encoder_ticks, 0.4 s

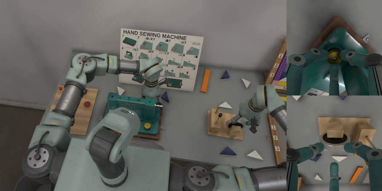R joints 76 81 -75 110 -127 101 119, 422 -465 141, 15 0 -99, 51 86 8, 43, tips 0 -30 147, 25 15 147, -26 15 147. L joints 92 3 -106 79 -104 90 -62, 478 -50 77, -13 -2 -99, -31 -95 6, 23, tips 0 21 145, 17 -10 144, -15 -9 143. Torso joints 408. Base. Camera -129 -91 1047, 56 7 -83, 14 -99 1
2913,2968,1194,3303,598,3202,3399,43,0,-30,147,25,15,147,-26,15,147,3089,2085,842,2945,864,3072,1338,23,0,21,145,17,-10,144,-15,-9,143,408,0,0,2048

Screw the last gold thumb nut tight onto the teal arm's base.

2912,2967,1194,3302,598,3202,3399,43,0,-30,147,26,15,147,-26,14,147,3087,2094,848,2966,848,3060,1421,9,0,14,142,7,-5,140,-7,-3,139,408,0,0,2048
